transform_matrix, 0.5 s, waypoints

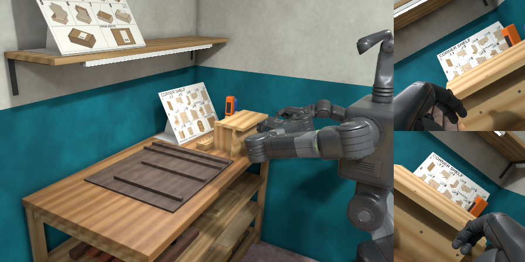R 500 -329 150, 51 11 -85, 85 7 52, 38, tips 15 21 125, 23 73 125, 6 73 125, -10 40 66, -22 39 59. L 482 -126 151, 52 -16 -84, -85 -7 -52, 38, tips 15 -20 124, 24 -73 125, 6 -74 125, -10 -40 66, -21 -39 60. Base. Camera -185 1245 689, 58 -74 -34, -78 -63 3
right matrix: -0.120 0.852 0.509 0.500 0.991 0.074 0.110 -0.329 0.057 0.518 -0.854 0.150; gripper: 0.038; thumb: 0.015 0.021 0.125; index: 0.023 0.073 0.125; middle: 0.006 0.073 0.125; ring: -0.010 0.040 0.066; little: -0.022 0.039 0.059
left matrix: -0.024 -0.851 0.524 0.482 -0.984 -0.072 -0.162 -0.126 0.176 -0.520 -0.836 0.151; gripper: 0.038; thumb: 0.015 -0.020 0.124; index: 0.024 -0.073 0.125; middle: 0.006 -0.074 0.125; ring: -0.010 -0.040 0.066; little: -0.021 -0.039 0.060
base: 0.000 0.000 0.000

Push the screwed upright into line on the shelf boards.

right matrix: -0.149 0.441 0.885 0.524 0.988 0.041 0.146 -0.333 0.028 0.897 -0.442 0.138; thumb: 0.015 0.020 0.125; middle: 0.006 0.074 0.125; little: -0.021 0.039 0.059
left matrix: -0.102 -0.440 0.892 0.506 -0.990 -0.039 -0.132 -0.128 0.093 -0.897 -0.432 0.138; index: 0.024 -0.074 0.125; ring: -0.010 -0.040 0.067
